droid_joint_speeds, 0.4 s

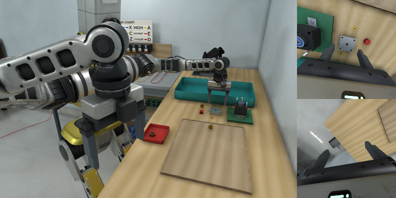R joints 125 44 -100 82 -67 107 -141, 462 -257 1099, 0 0 -100, 0 100 0, 110. L joints -32 73 42 104 78 -102 116, 306 520 867, 0 0 -100, -91 -41 0, 71. Torso joints 337. Base. Camera 758 -473 1369, -63 65 -42, 73 68 -3

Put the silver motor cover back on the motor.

[0.00, 0.00, 0.00, 0.00, 0.00, 0.00, 0.00, 0.00, -0.02, -0.05, -0.08, 0.01, -0.06, 0.10, -0.01, 0.35, 0.000, 0.000, 0.000, 0.000]
